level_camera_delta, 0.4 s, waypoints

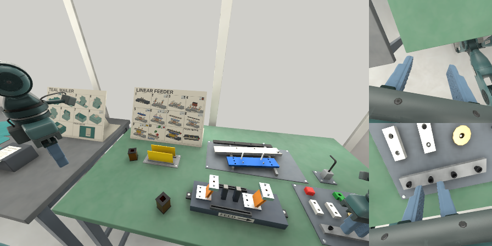R 475 463 184, -1 100 -1, 98 1 -20, 23. L -347 278 283, 0 100 1, 80 0 -60, 58. Base. Head 11 31. Camera 513, 0 52 86, 100 0 0

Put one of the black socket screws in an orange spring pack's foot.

R504506506 L500500500500500500500 B500500500
